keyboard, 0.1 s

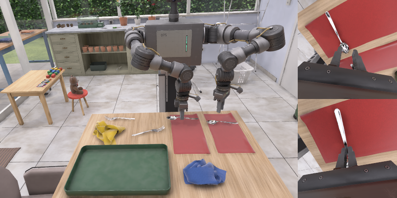R 167 701 1053, 0 100 0, -2 0 -100, 6. L 375 634 1019, 0 100 0, -62 0 -78, 30. Base. Camera 756, -2 48 88, 100 4 0

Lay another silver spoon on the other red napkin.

R> d3 f10 x1
